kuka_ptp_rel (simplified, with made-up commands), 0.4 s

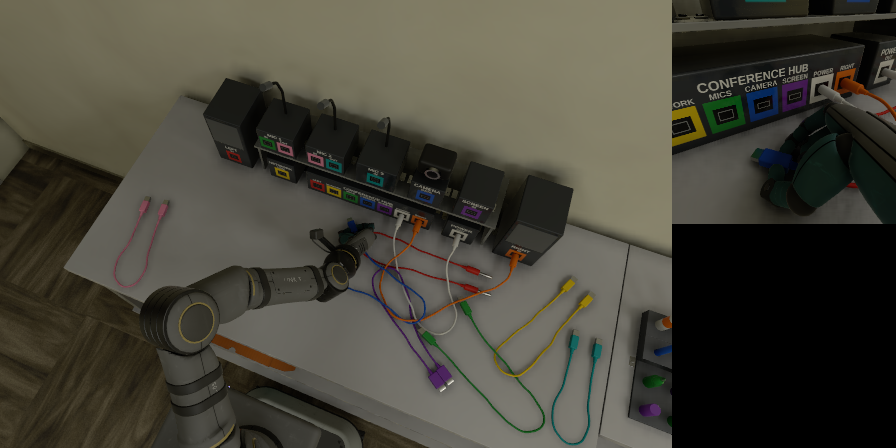R joints 136 -48 127 117 -28 -31 118, 592 -6 0, 54 46 -71, 66 -75 0, 5, tips 15 25 90, 15 50 92, 5 37 55. Torso joints 495. Base. Camera 157 -150 1000, 39 17 -91, 37 -93 -1

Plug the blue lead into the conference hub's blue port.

PTP_REL {A1 -2.64, A2 6.05, A3 -1.91, A4 1.39, A5 -2.62, A6 6.07, A7 0.78}
GRIP(0.0)
SET_thumb({thumb_x 0.0, thumb_y 2.7, thumb_z -1.0})
SET_index({index_x 0.1, index_y -3.0, index_z -1.9})
SET_middle({middle_x 0.0, middle_y 1.0, middle_z -0.4})
